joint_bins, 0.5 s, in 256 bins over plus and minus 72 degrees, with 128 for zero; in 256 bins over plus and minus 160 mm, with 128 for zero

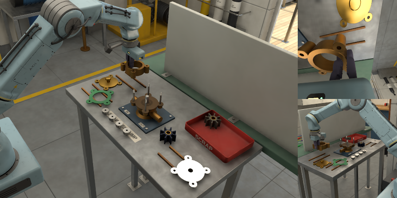R joints 6 44 22 74 -37 77 -5, 665 64 86, 0 1 -100, 0 100 1, 10. Torso joints 478. Base. Camera 31 -811 717, 52 61 -60, 78 -63 4

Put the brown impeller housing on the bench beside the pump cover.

128 135 127 134 130 113 135 0 128 128 128 128
